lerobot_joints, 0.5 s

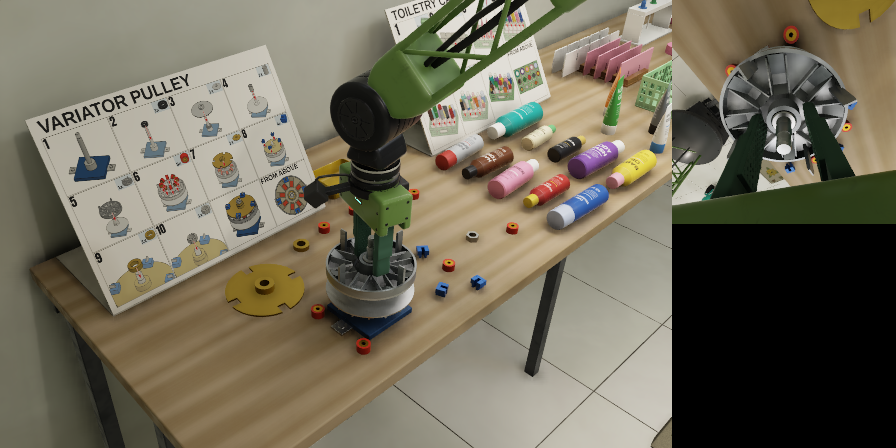R joints -1 42 93 0 45 115, 915 12 891, 0 0 -100, 92 -40 0, 41. Torso joints 567. Base. Camera 486 640 1495, 50 -64 -58, -79 -62 0
{"j1.pos": -0.8, "j2.pos": 42.2, "j3.pos": 93.1, "j4.pos": -0.1, "j5.pos": 44.5, "j6.pos": 114.6, "grip.pos": 39, "t1.pos": 567.1, "forward.pos": 0.0, "left.pos": 0.0, "turn_left.pos": 0.0}

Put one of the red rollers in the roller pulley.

{"j1.pos": 2.9, "j2.pos": 40.4, "j3.pos": 93.5, "j4.pos": 9.3, "j5.pos": 44.9, "j6.pos": 97.1, "grip.pos": 27, "t1.pos": 567.0, "forward.pos": 0.2, "left.pos": 0.0, "turn_left.pos": 0.0}
